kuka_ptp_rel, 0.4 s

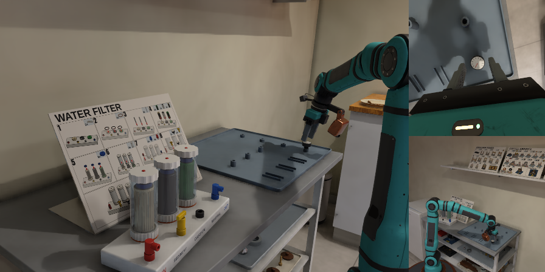R joints 55 -1 109 12 63 127, 441 -477 70, 24 -2 -97, -12 -99 -1, 52. Camera 10 891 461, 54 -79 -28, -82 -57 4

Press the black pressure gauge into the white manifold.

PTP_REL {A1 0.02, A2 0.27, A3 0.78, A4 0.11, A5 -1.00, A6 -0.25}
